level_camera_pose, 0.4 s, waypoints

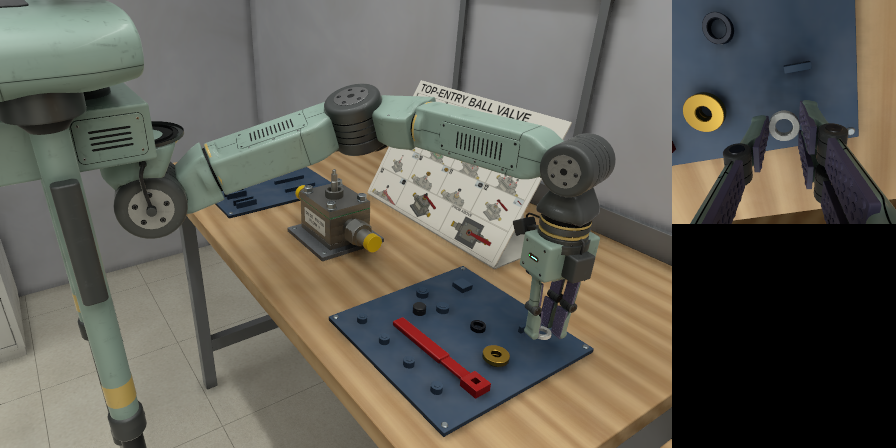R 302 483 622, 1 100 0, 93 -1 36, 25. Base. Camera 534, 0 46 89, 100 0 0
R576621406501600500593499536025 B500500500

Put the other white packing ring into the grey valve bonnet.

R554604432500600500593500536023
